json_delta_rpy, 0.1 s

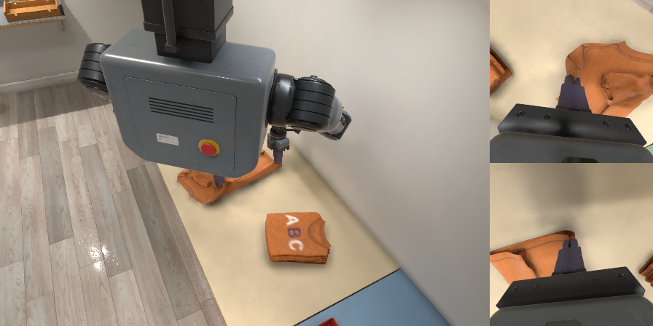R 446 -181 853, -13 -12 -98, -70 -69 18, 3. L 219 16 904, -15 -14 -98, 54 82 -20, 3. Base. Camera -590 -229 1861, 69 13 -71, 23 -97 5

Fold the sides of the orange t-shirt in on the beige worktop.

{"right": {"position": {"x": 1.4, "y": 1.8, "z": -0.2}, "rotation": {"roll": -0.7, "pitch": 0.6, "yaw": 0.0}, "grip": 0.01}, "left": {"position": {"x": 5.7, "y": 6.7, "z": 0.8}, "rotation": {"roll": -0.9, "pitch": 0.7, "yaw": -2.0}, "grip": 0.00}}
